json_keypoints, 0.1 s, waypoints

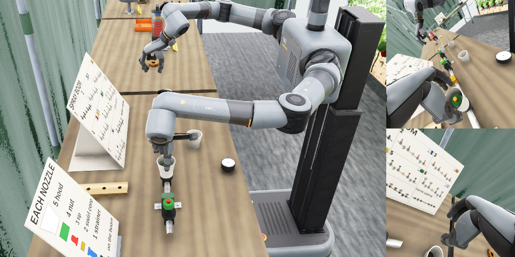R 643 -154 1039, 0 -1 -100, 96 -28 0, 39, tips 17 18 124, 26 74 124, 6 75 124, -13 41 66. L 607 361 980, 0 0 -100, -3 100 0, 62, tips 17 -7 124, 27 -86 125, 6 -86 125, -13 -40 66. Base. Camera 622 1250 1716, -9 -81 -57, -100 9 2
{"right": {"points": [643.0, -152.5, 1159.2, 614.6, -145.4, 1039.1, 671.7, -161.9, 1039.3], "thumb": [17.0, 18.5, 123.8], "index": [26.0, 74.3, 124.2], "middle": [5.6, 74.6, 124.3], "ring": [-13.2, 40.7, 66.2]}, "left": {"points": [607.4, 361.1, 1100.2, 606.1, 402.2, 980.1, 608.5, 319.9, 980.2], "thumb": [16.5, -7.1, 123.5], "index": [27.1, -85.7, 124.5], "middle": [5.6, -86.2, 124.5], "ring": [-13.1, -39.8, 66.2]}, "base": [0.0, 0.0, 0.000]}

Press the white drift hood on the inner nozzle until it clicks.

{"right": {"points": [643.4, -152.7, 1159.3, 614.1, -145.2, 1039.2, 672.5, -161.9, 1039.3], "thumb": [16.5, 18.2, 122.9], "index": [25.8, 74.2, 124.3], "middle": [5.6, 74.5, 124.3], "ring": [-13.3, 40.7, 66.3]}, "left": {"points": [608.6, 360.8, 1108.5, 607.2, 402.0, 988.5, 609.6, 319.5, 988.5], "thumb": [16.7, -7.2, 123.5], "index": [27.5, -85.5, 124.5], "middle": [5.6, -86.0, 124.5], "ring": [-13.2, -40.2, 66.1]}}
